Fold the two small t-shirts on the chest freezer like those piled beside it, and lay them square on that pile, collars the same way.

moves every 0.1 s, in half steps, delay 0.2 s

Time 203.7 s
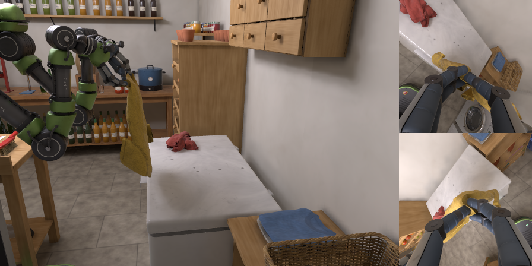C519 R432540507558579519462547420000t500500644i512511648m488513642e375588476 L424541559561579499559453435000t500506645i512496647m488495647e362589570

hold
hold
hold
hold
R496500499 L496500499
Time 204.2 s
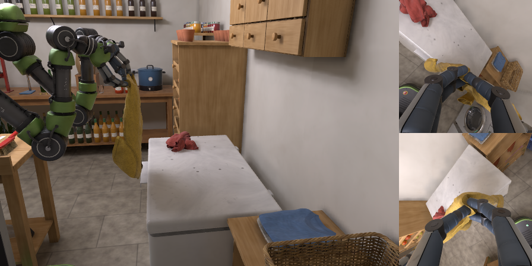C519 R433541507558579519462547420000t500500644i512511648m488513642e374588476 L425541559561579499559453435000t500506645i512496647m488495647e362589570

R498510500e500512500 L498510500e500512500
R498526500e500526500 L498526500e500526500
R498544500e498544498 L498544500e498544500
R498560500e493558497 L498558500e492558500
R498564500e491564496 L498564500e490564500
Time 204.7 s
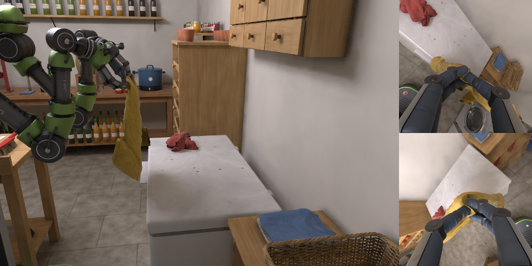C519 R433544507558579519462547420000t500500644i512511648m488513642e374592476 L425545559561579499559453435000t500506645i512496647m488495647e361593570

R498560500e494560497 L498560500e494560501
R496556499e498556498 L496556499e496558499
R496552499e500554500 L496554499e500554500
R498552500e500554500 L498554500e500554500
R498550500e502552500 L498550500e502552500
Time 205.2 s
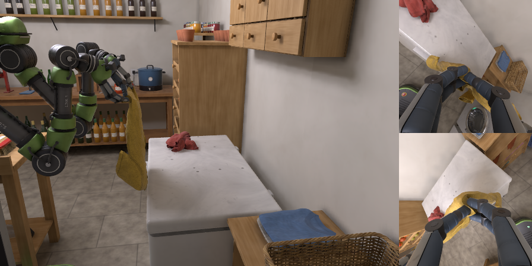C519 R433557507558579519462547420000t500500644i512511648m488513642e373604475 L425557559561579499559453435000t500506645i512496647m488495647e360605570

R498544500e508548502 L498544500e508548502
R498532500e514536503 L496532499e514536501
hold
L498504500
hold
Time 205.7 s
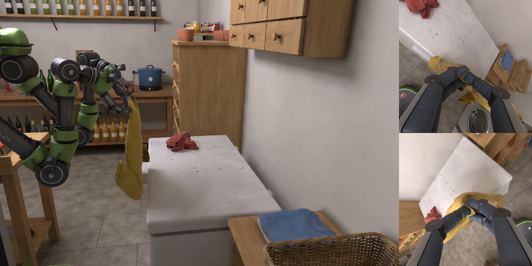C519 R433565507558579519462547420000t500500644i512511648m488513642e374613476 L425566559561579499559453435000t500506645i512496647m488495647e362614570

hold
hold
hold
hold
hold
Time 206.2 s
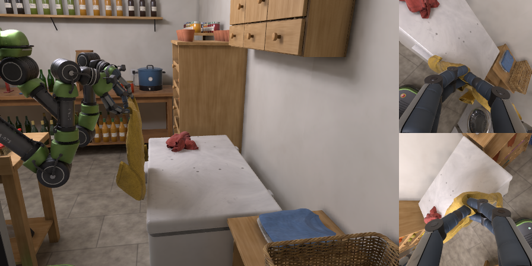C519 R433566507558579519462547420000t500500644i512511648m488513642e375613476 L425566559561579499559453435000t500506645i512496647m488495647e362614570

hold
hold
hold
hold
hold
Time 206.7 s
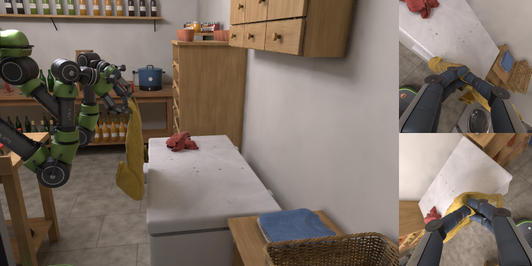C519 R433566507558579519462547420000t500500644i512511648m488513642e374613476 L425566559561579499559453435000t500506645i512496647m488495647e362614570

hold
hold
hold
hold
hold
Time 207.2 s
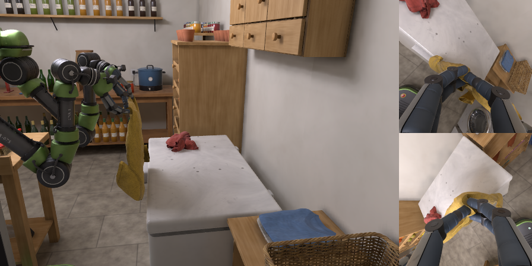C519 R433566507558579519462547420000t500500644i512511648m488513642e374613476 L425566559561579499559453435000t500506645i512496647m488495647e362614570

hold
hold
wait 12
R497506495 L496506497
R497514493 L497514493
R498522489 L498522489
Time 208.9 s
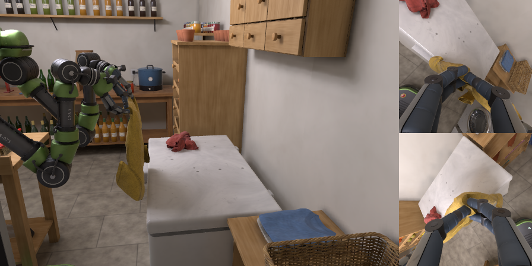C519 R433566507558579519462547420000t500500644i512511648m488513642e374614476 L425566559561579499559453435000t500506645i512496647m488495647e362614570

R498524487 L498524487
R499526484 L499526485
R497526481 L499526484
R500524480 L500524480
R501520476 L499520475
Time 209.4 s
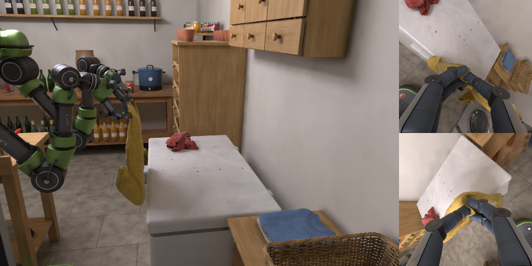C519 R433571504558579519462547420000t500500644i512511648m488513642e370617472 L425571557561579499559453435000t500506645i512496647m488495647e356618568

R501518472 L502518470
R502516468 L502516468
R505516464 L505516464
R505514462 L505514462
R508512461 L508512461
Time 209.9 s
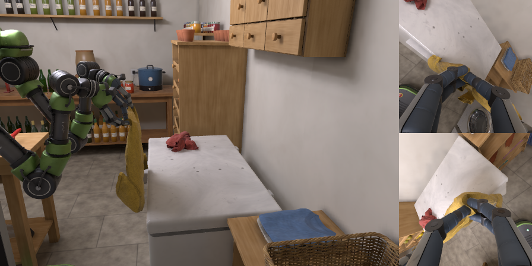C519 R434575498558579519462547420000t500500644i512511648m488513642e366620468 L426575551561579499559453435000t500506645i512496647m488495647e352620565

R508510461 L508510461
R508508461 L508508461
R508506461 L508506461
R508504461 L508504461
R507502463 L507502463
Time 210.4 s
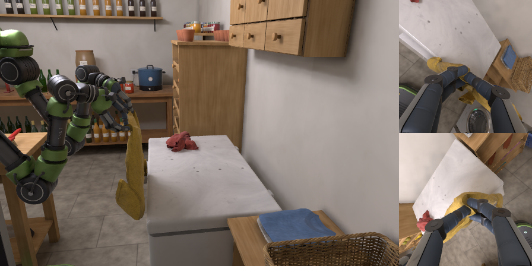C519 R436578490558579519462547420000t500500644i512511648m488513642e365622462 L428578543561579499559453435000t500506645i512496647m488495647e351621560

R506502467 L506500467
R506500471 L506500471
hold
R500498490
L498498498
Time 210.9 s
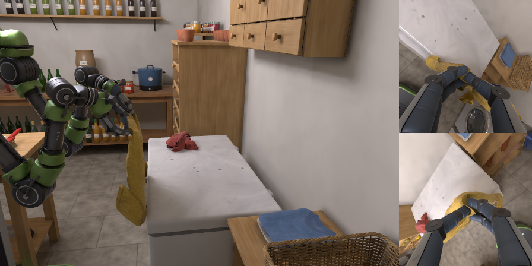C519 R438578484558579519462547420000t500500644i512511648m488513642e365622458 L430578536561579499560453435000t500506645i512496647m488495647e351621556

hold
R498498502
hold
hold
hold
R497498504 L497498504
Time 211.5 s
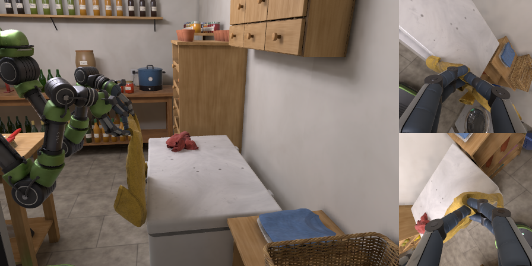C519 R438578483558579519462547420000t500500644i512511648m488513642e365622458 L430578536561579499559453435000t500506645i512496647m488495647e351621556

hold
hold
hold
hold
hold
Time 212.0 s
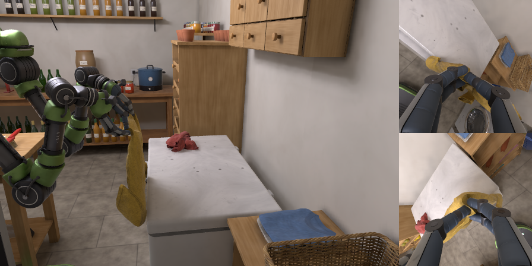C519 R438578483558579519462547420000t500500644i512511648m488513642e365622458 L430578536561579499559453435000t500506645i512496647m488495647e351621556

hold
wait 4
R498490512 L498492512
R500482522 L500484522
R502476533 L502476533
R505474538 L505472538
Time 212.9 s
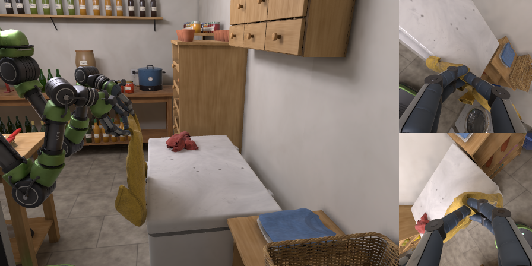C519 R438578484558579519462547420000t500500644i512511648m488513642e365621458 L430578536561579499559453435000t500506645i512496647m488495647e351621556

R509474540 L509472540
R511476541 L510476543
R514482543 L514482543
R518488546 L520488547
R527496550 L527496550
